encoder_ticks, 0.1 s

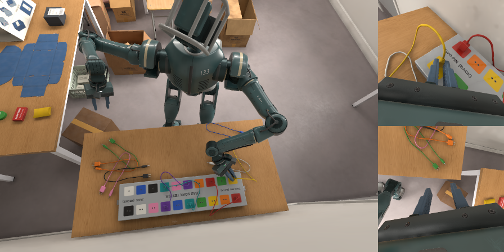R joints 78 101 -49 135 -86 96 0, 317 -400 262, 36 -13 -92, 51 -80 31, 42. L joints 92 37 -117 106 -138 99 131, 514 290 76, 46 66 -60, 82 -58 0, 11. Torso joints 306. Base. Camera 697 47 1045, -41 -2 -91, -15 99 4
2934,3192,1488,3586,1065,3141,2052,42,3092,2467,716,3254,482,3178,3541,11,306,0,0,2048

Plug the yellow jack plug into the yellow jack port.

2934,3190,1489,3585,1065,3142,2052,42,3087,2467,715,3250,479,3171,3543,0,306,0,0,2048
